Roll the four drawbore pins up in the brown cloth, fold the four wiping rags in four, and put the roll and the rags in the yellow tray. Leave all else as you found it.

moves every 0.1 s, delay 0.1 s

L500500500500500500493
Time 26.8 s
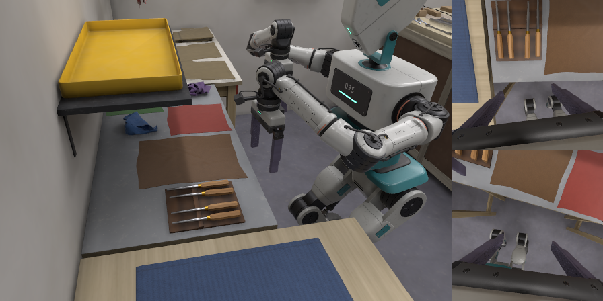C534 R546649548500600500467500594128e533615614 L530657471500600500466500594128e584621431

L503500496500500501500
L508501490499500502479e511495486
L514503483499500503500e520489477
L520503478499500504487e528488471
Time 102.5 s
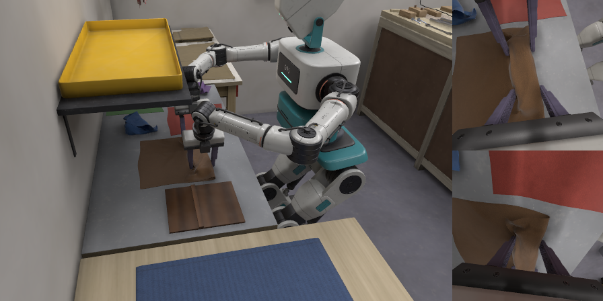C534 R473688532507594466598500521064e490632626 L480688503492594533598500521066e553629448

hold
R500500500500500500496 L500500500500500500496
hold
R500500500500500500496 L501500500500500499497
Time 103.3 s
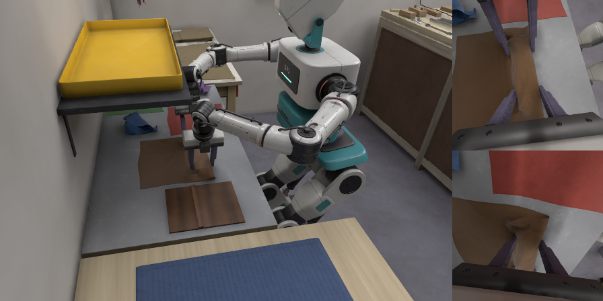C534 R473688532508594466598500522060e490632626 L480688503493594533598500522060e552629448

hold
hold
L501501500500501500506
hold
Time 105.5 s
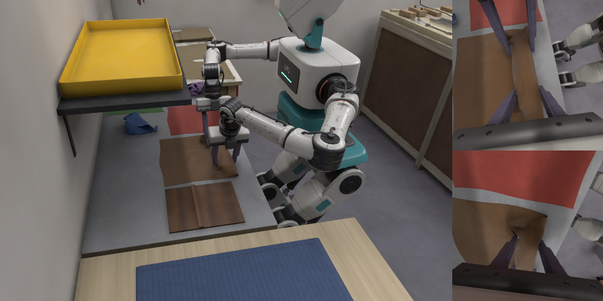C534 R494687537508594466598500522058e490631635 L501687508492594533598501522060e567629440

R516503504 L517503504
R511503503 L512503503
L507502502
R501502501
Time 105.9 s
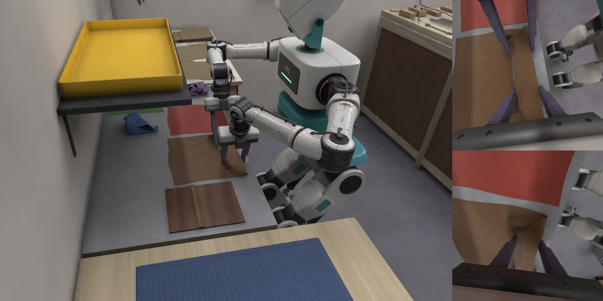C534 R501687538508594466598500522059e490631636 L508687509492594533598501522060e571628439

hold
R499501500
hold
hold
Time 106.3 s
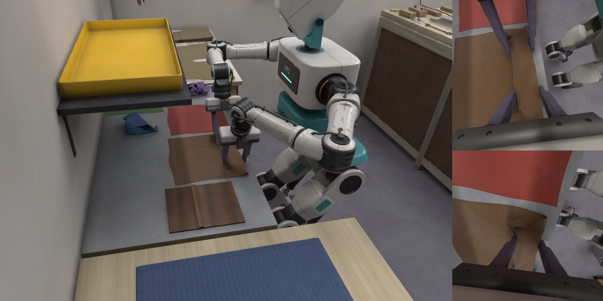C534 R501687539508594466598499522058e490631636 L509688509492594533598501522060e572628439

R498501500501501501490 L500500500500501499490
hold
hold
R498501500500501500490 L501500501501501499490
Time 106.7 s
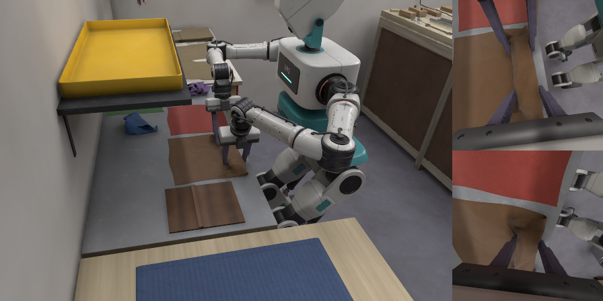C534 R502688539508594467598499522059e490631636 L509688509492594533598500522058e571628439

R500500500500500500490 L499499500501500500490
R500500500500500500500 L499500500500500500500
hold
R501500500500500500492
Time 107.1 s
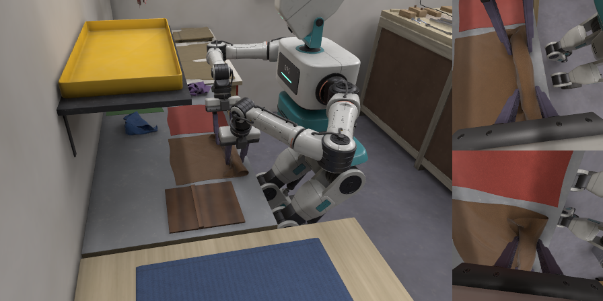C534 R501688539507594467598500522048e490631636 L509688509492594534598500522042e572628439

hold
hold
R500500500 L500500500
hold
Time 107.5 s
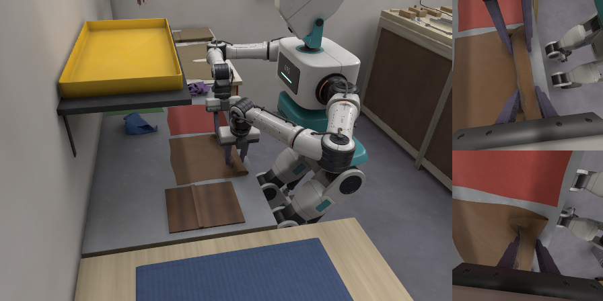C534 R501688539508594467598500522042e490631636 L509688509493594533598500522041e571628439

hold
hold
hold
hold
hold
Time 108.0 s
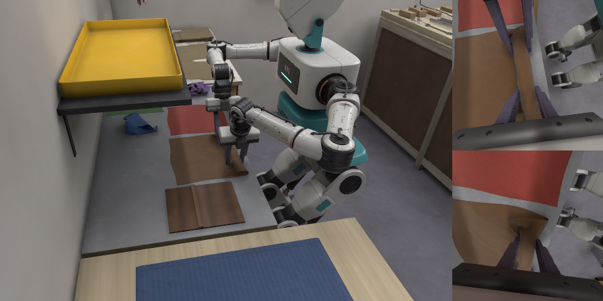C534 R501688539508594467598500522042e490631636 L509688509493594533598500522041e571628439

hold
hold
hold
hold
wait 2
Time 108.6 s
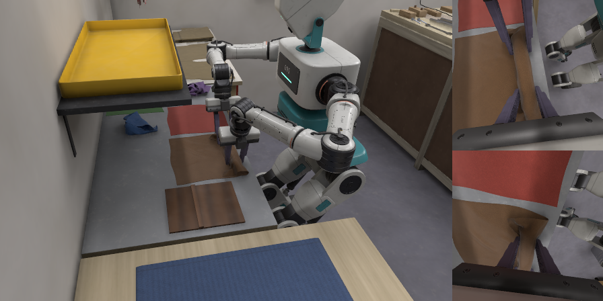C534 R501688539508594467598500522042e490631636 L509688509493594533598500522041e571628439

hold
hold
hold
hold
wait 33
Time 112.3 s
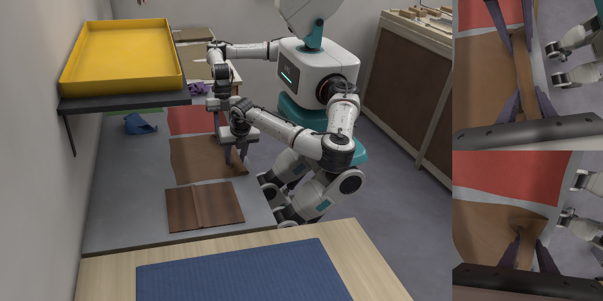C534 R501688539508594467598500522042e490631636 L509688509493594533598500522041e571628439

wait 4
R500500500500500500506 L500500500500500500506
R500500500500500500513 L500500500500500500514
hold
R500500500500501500509 L500500500500500500521
L500500500
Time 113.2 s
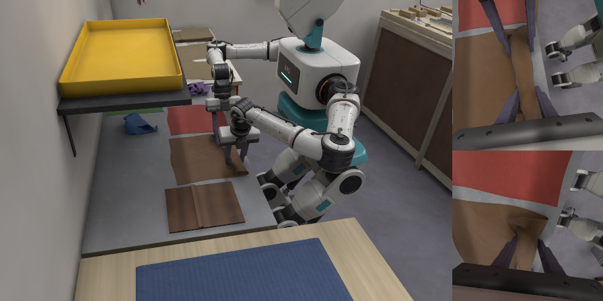C534 R501688539508594467598500522055e490631636 L509688509493594533598500522052e571628439

R500499500500500500504 L500500500500500500504
R500498500 L500498500
R500495500 L500495500
R500488500 L500488500
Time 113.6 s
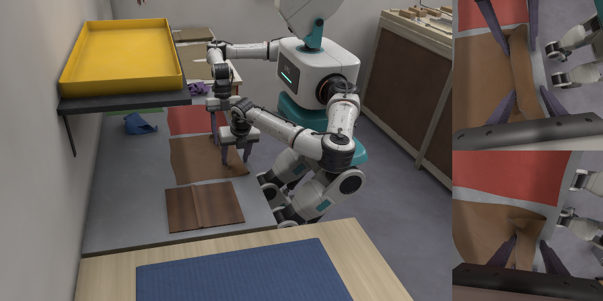C534 R501687539508594467598500522066e490631636 L509687509493594533598500522066e571628439

R500482500 L500482500
R501480500 L500480500
R501481500500500500493 L501481501500500500493
R503487500 L503487501
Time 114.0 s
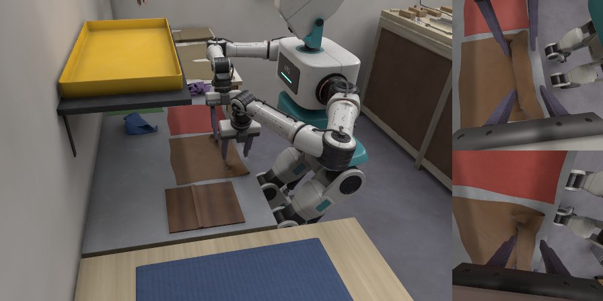C534 R501680539507594467598500522066e490627635 L509680509492594533598500522066e571626439

R506494501500500500481 L506493502500501500481
R515497503 L513497503
R522499504500500500486 L519499505500500500495
R522500504 L519500505
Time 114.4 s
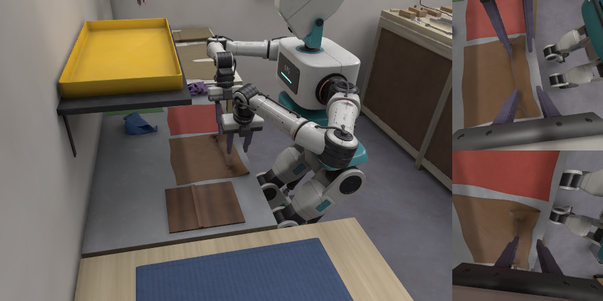C534 R505677539507594467598500521047e490625635 L512677510493594533598500521047e572625438

R516500503 L514500504
R508500501 L507500502
hold
hold
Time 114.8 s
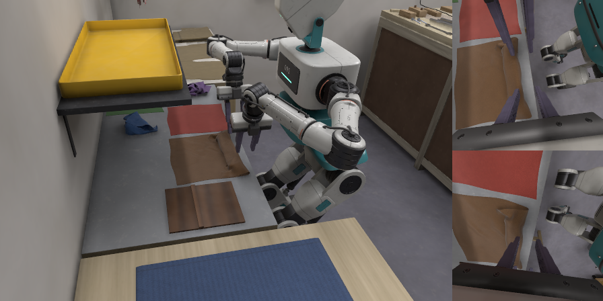C534 R512677541507594467598500521042e490625635 L518676512492594533598501521042e576625437

R500500500
L500501500
R500503499 L500504501
R499507498 L500507502
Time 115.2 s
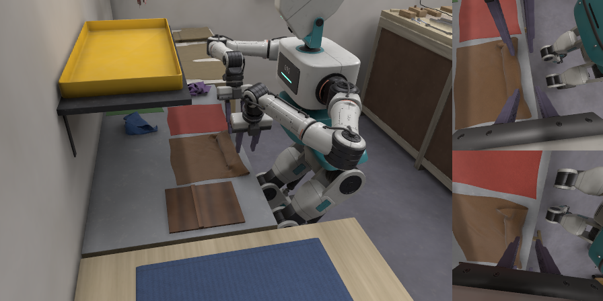C534 R512677541507594467598500522042e490625635 L518677512493594533598500521042e576625437

R498510497 L499509503
R498511497 L498510503
R498509498 L498509501
R497506498 L498507500
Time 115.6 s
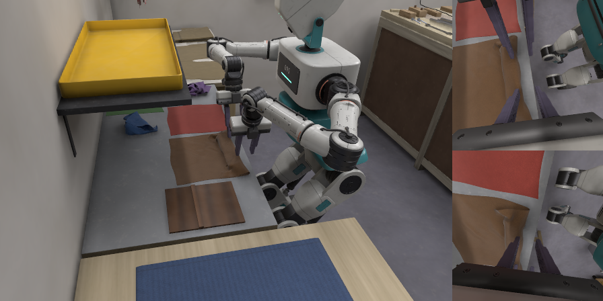C534 R511680539508594467598500522042e490627635 L518680513493594533598500521042e575627438

R497506499 L497506499
R497507499 L497507499
R497507499 L497506500
R499508500 L498506500
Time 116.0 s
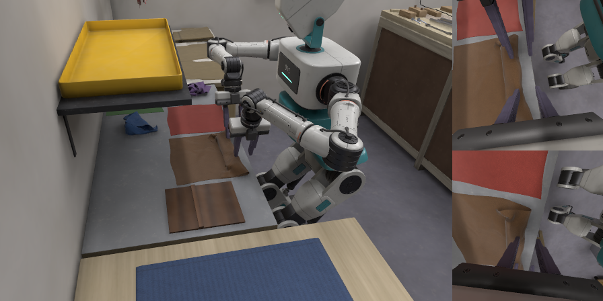C534 R510681539506594466598501521042e490627635 L516682513491594533598501521042e575627438

hold
hold
hold
R501508501
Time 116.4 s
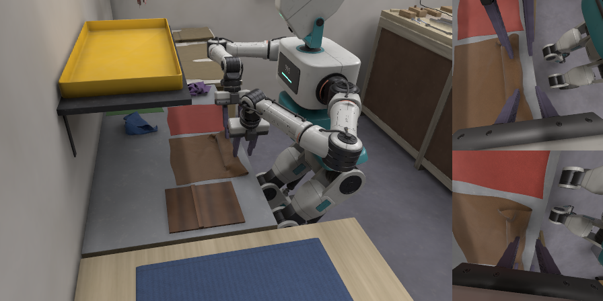C534 R509681539505594465598502521043e490627635 L516682513491594533598502522042e575627438

R500508500 L499505500
R498508500 L497505500
R495508500 L495504499
R494507500 L493503499
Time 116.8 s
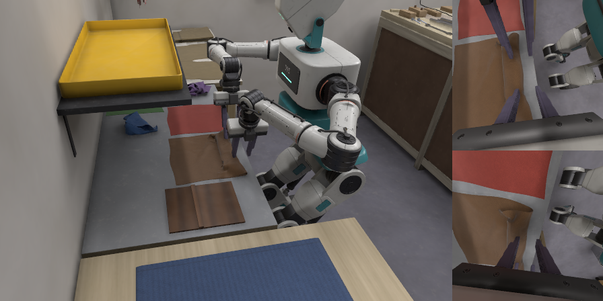C534 R508681538505594466598502521043e490628635 L514682512491594533598501521043e574627438

R492504498 L491502498e493496502
R492500498 L491500498e494496502
R492499498 L491500498
R491499498 L491500498
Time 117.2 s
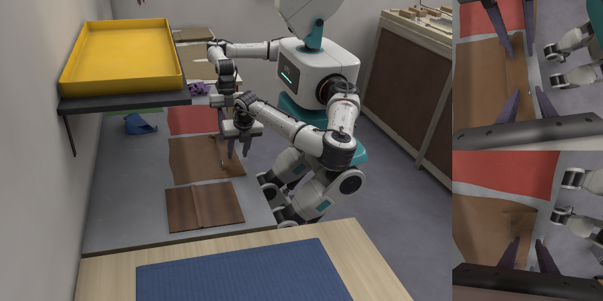C534 R505683538508594467598500522042e490629634 L511683512493594533598500521042e571627439

R490500498 L491500498
R491501498 L492501498
R493501498 L493501499
R495501499 L495500499
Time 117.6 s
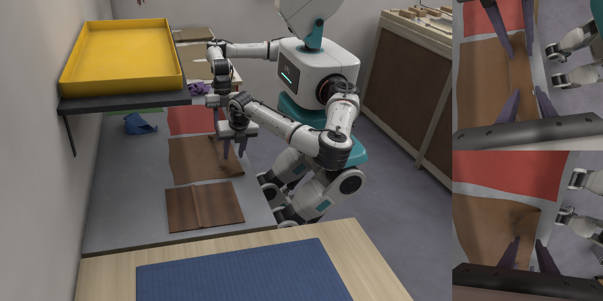C534 R501683537508594467598500522042e490629634 L507683511493594533598500521042e569627439

R497501500 L497500499
hold
hold
hold
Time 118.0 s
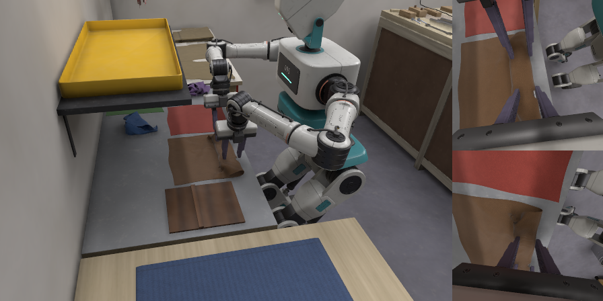C534 R500683537508594467598500522042e490629634 L506683510493594533598500521042e568627440

R498501499 L498501500
R495501499 L495501499
R493502498 L492501498
R492502498 L491501498
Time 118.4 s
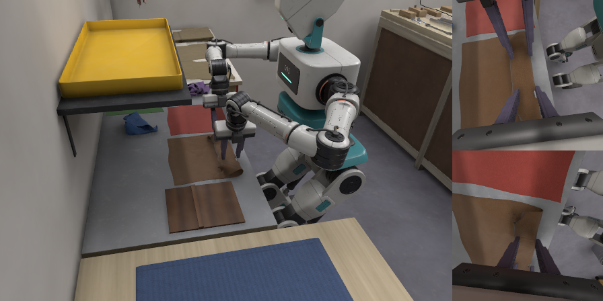C534 R499683536507594467598500522042e490629633 L505683510492594533598500521042e568627440

R491502498 L490501498
R491502498 L489501498
R491501498 L489501498
R491501498 L490500498
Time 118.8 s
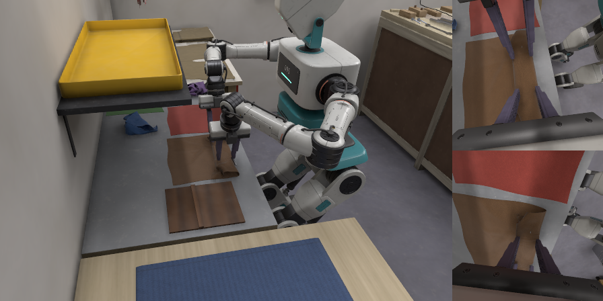C534 R495683536508594467598500522042e490629633 L500683509493594533598500521042e565627441

R491500498 L490500498
R490500498 L490500497
R490500497 L490500497
R491500497 L490500498
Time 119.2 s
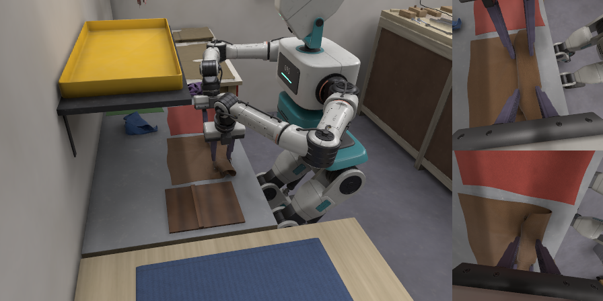C534 R490683535508594467598500522042e490629632 L496683508493594533598500521043e562628442

R491500498 L490500498
R490500498 L490500498
R490500498 L490500498
R490500498 L490501498
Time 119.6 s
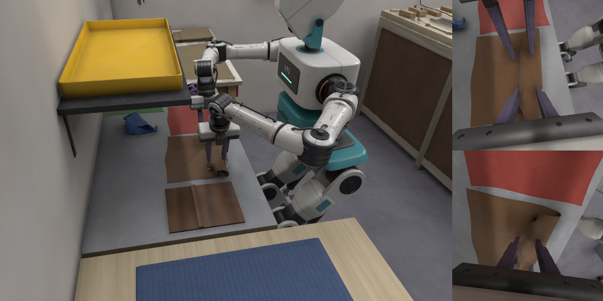C534 R486683534508594467598500522042e490629630 L492683507493594533598500521043e559628444

R490500498 L490501498
R490501498 L489500498
R489501498 L490500498
R490500498 L491500498e496497502
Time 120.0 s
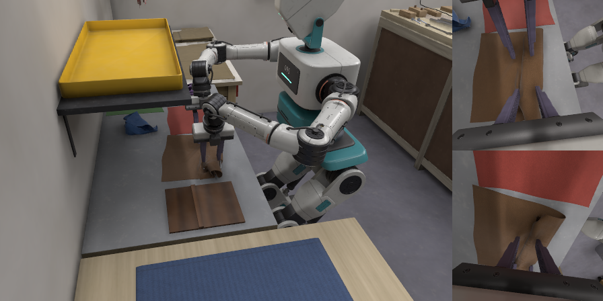C534 R482683533508594467598500522042e490629629 L487683506493594533598500521042e557628445

R492500498 L492501498
R494500498 L494500498
hold
hold
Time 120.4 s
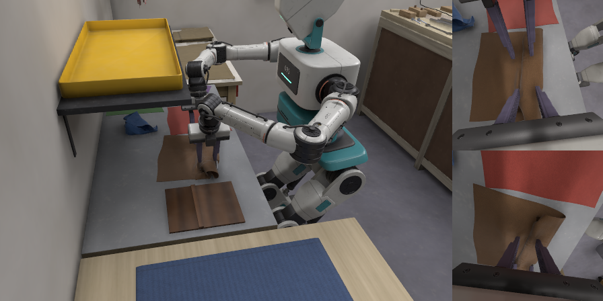C534 R479683532508594467598499522042e490630627 L485683506493594533598500521043e555627446

hold
R499497501500500500503 L500497500500500500503
R500494501500500500507 L501494500500500500507
R501491501 L502492499
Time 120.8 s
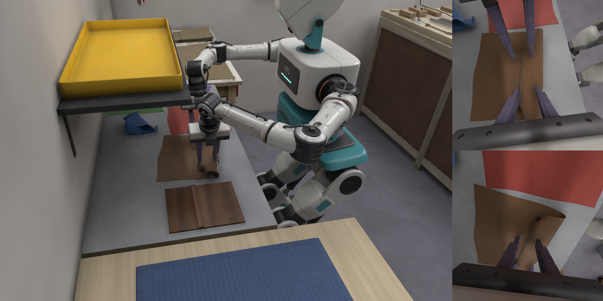C534 R479683532508594467598500522042e490629627 L485683506493594533598500521042e555627446

R503491501500501501520 L502492499500500500514
R505495502500503500500 L502494499500503500500
R507499503500506500515 L503498500500506500515
R510500504500507500500 L504500500500507500500
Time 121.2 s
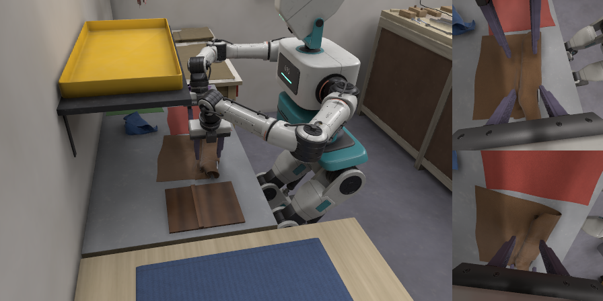C534 R480679533506594467598500518073e490628628 L486680505494594533598500518074e555626446

R513500505500507500514 L504500499500507500514
R512501506500507500500 L503500499500507500500
R509501505500507500503 L502501500500507500503
R505502502500505499500 L501502500500505500500
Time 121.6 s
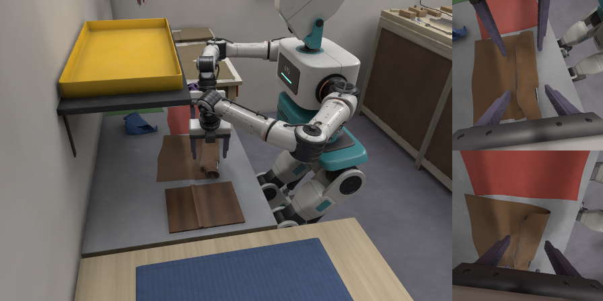C534 R485680535502594466600501509092e490627632 L487680505497594534600500509093e555627446

R502504501 L501504500
R501507500e500499501 L501507500
R500510500500500500500e500501501 L500510500e502501499
R499512500 L500513500
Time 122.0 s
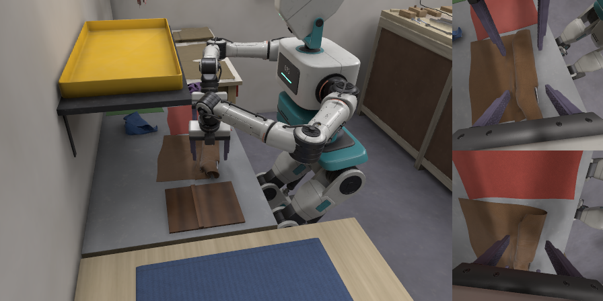C534 R486682535502594466600500504095e490627633 L488682505498594534600500504096e554627446

R500514500 L500514500
R500512500 L500512500
R500508500 L500508500
R500504500 L500504500
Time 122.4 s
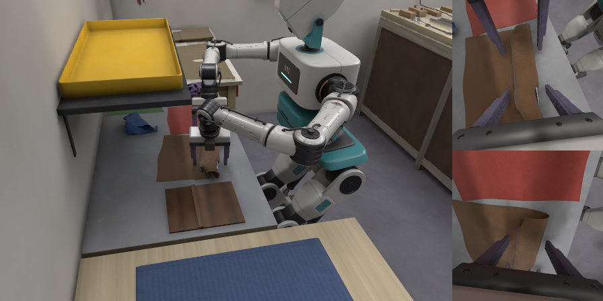C534 R486687536501594466600500504095e490630633 L488687505498594534600500504096e555629446

hold
hold
R500500500500500500490 L500500500500500500490
hold
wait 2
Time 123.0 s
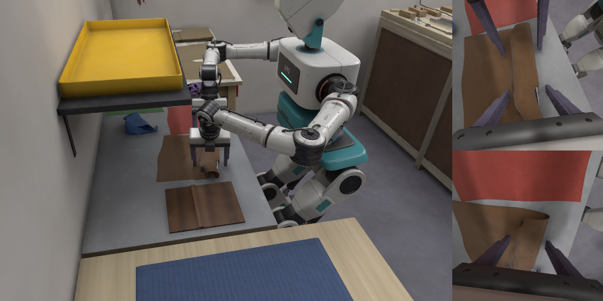C534 R486688536501594466600500504090e490630633 L488688505498594534600500504090e555629446

R500500500500500500490 L500500500500500500490
hold
R500500500500500500489 L500500500500500500489
hold
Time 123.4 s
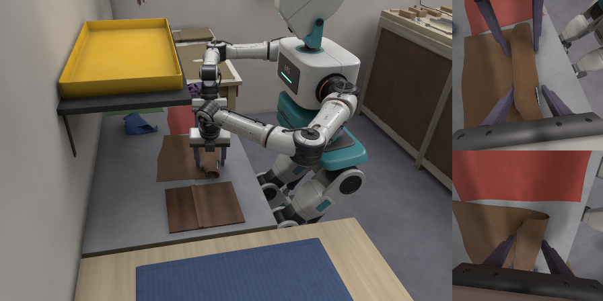C534 R486688536501594466600500504075e490630633 L488688505498594534600500504076e555629446

R500500500500500500496 L500500500500500500496
L500500500500500500497
R500500500500500500494 L500500500500500500494
hold
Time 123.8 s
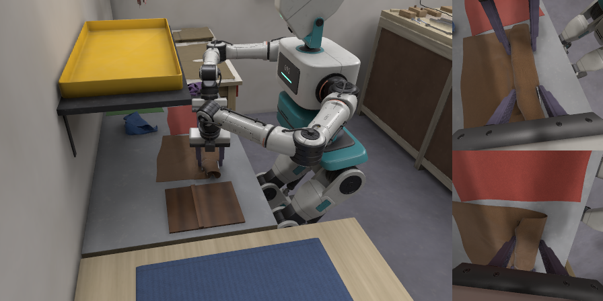C534 R486688536501594466600500504062e490630633 L488688505498594534600500504062e555629446

hold
hold
R500500500500500500492 L500500500500501500490
L500500500500501500490
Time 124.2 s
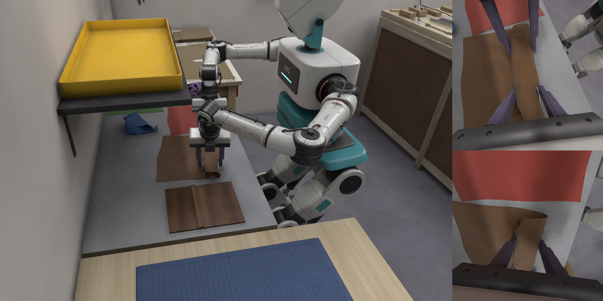C534 R486688536501594466600500504060e490630633 L488688505498594534600500504062e555629446

R500500500 L500500500500500500490
hold
hold
R500500500500500500490
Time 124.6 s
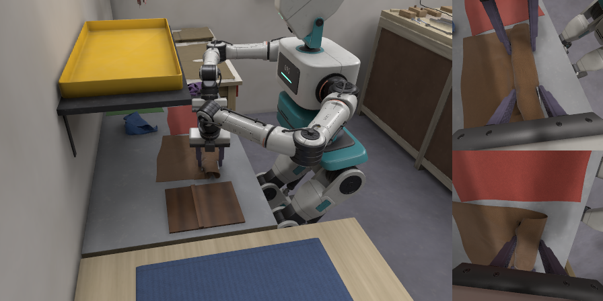C534 R486688536501594466600500504058e490630633 L487688505498594534600501504061e555630446

hold
hold
R500499500500500500490
R500499500500500500490
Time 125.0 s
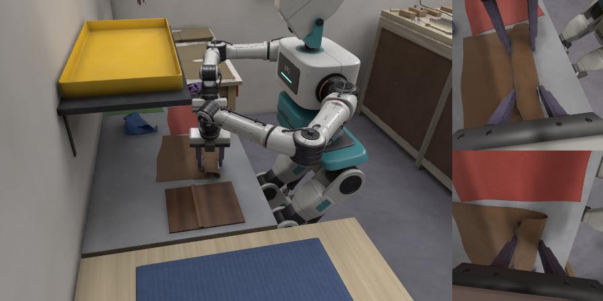C534 R486688536501594466600500504056e490630633 L487688505498594534600501504062e555630446

hold
hold
hold
hold
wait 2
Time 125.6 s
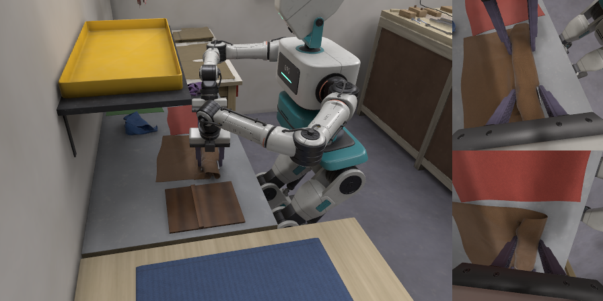C534 R486688536501594466600500503055e490630633 L487688505498594534600501505062e555630446

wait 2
R501499500499498500500 L503499500500499499500
R502498500499497500500 L506498501500498499500
R504497500500496500500 L508498501500497500500
R505497500500495501500 L510498501500496500500
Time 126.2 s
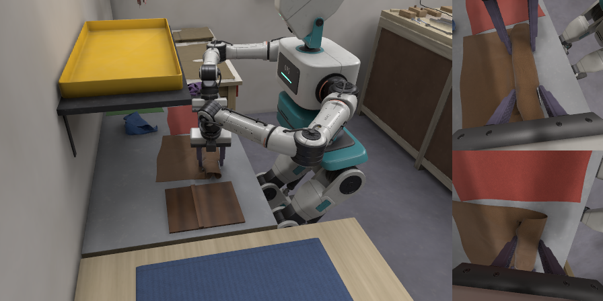C534 R487688536502594466600500506055e490630634 L489688505498594534600500507062e556629446

R505498501500495501500 L511498502500496500500
R505499501500495500500 L511499502500496500500
R506500501500495500500 L512500502501497499500
R507500500499496500500 L512500502501497499500
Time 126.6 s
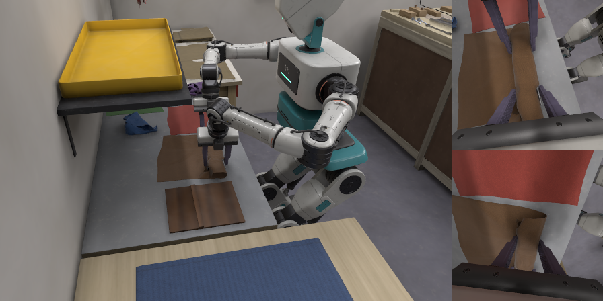C534 R488687536504594466599500512055e490630633 L492687506495594533599501513062e560629443

R507500501499496500500 L512500502500497499500
R507500501500496500500 L511501502500497499500
R505501501500496501500 L509502502
R504501500 L506501501500499500500
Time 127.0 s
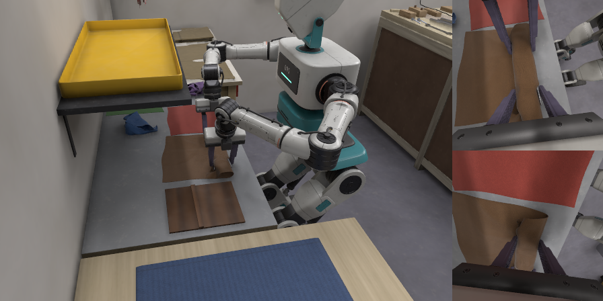C534 R491687536507594466598500518055e490631634 L497687506493594533598500520062e564629441

hold
R501500500500499500500
L501500500
hold
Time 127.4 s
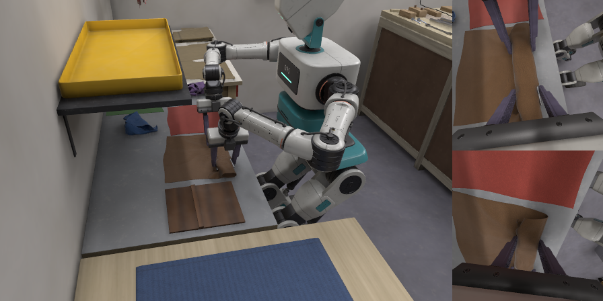C534 R493688537507594467598500521055e490631634 L499688507492594533598501522062e566629441

hold
hold
R500499500500500500510 L500500500501501499510
R500499500499500500506 L500500500501501500506
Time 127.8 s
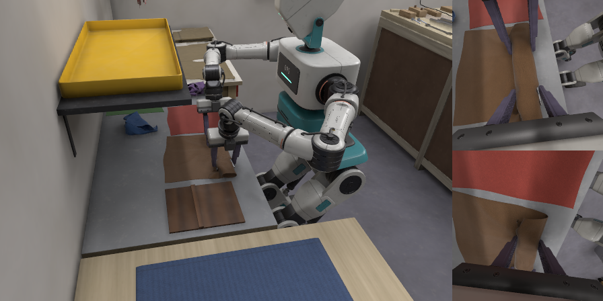C534 R493688537507594467598500521055e490631634 L499688507492594533598501522062e566629441

L500500500500501500500
R500499500500499500500
hold
hold
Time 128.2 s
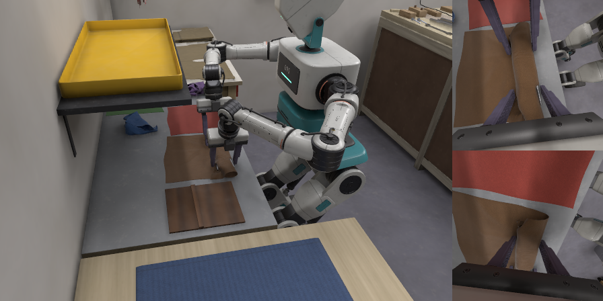C534 R493688536507594466598500521064e490631634 L499688507492594533598500521070e566630441

R500501500
hold
R500500500500500500507 L500500500500500500507
R500500500
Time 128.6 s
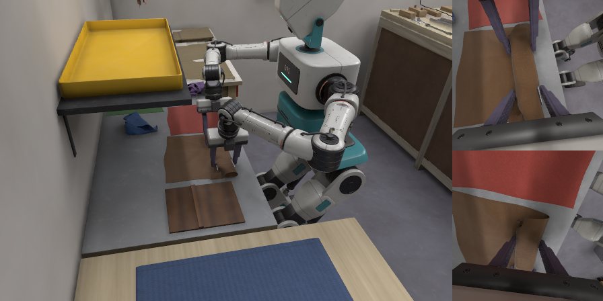C534 R493688536507594467598500521061e490631634 L499688507493594533598500521068e566630441

hold
hold
R500500500500500500507 L500500500500500500506
hold
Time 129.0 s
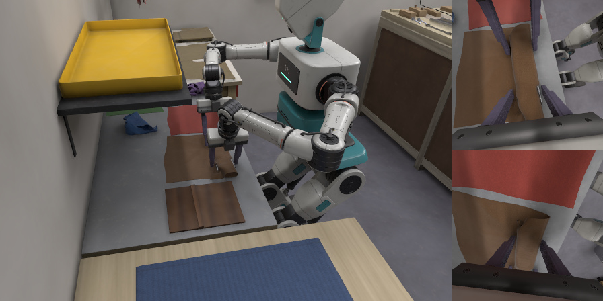C534 R493688536507594467598500521075e490631634 L499688507493594533598500521081e566630441

R500499500 L500499500
R500496500 L500495500
R500491500 L500490500
R500485500 L500485500
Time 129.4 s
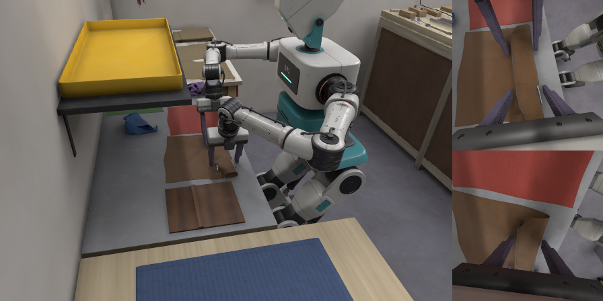C534 R493687536507594467598500521075e490631634 L499686507493594533598500521081e566629441

R500482500 L500481500
R500482500 L500481500
R499484500500500500493 L500485500500500500492e498492500
R498489500 L500490498e500493500
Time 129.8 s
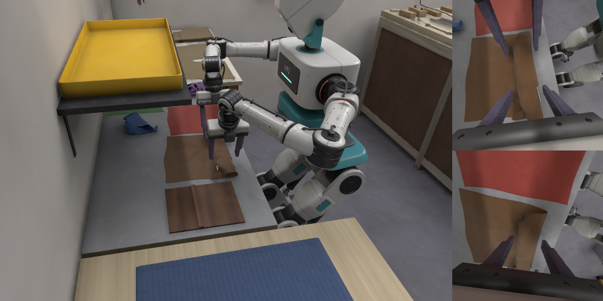C534 R493679536507594467598500521075e490627633 L499679507493594533598500521081e565627441

R495493501500500500481 L500495495500500500478
R490496501 L500498488
R485497502500500500489 L501498482500500500487
R482497502 L502498476
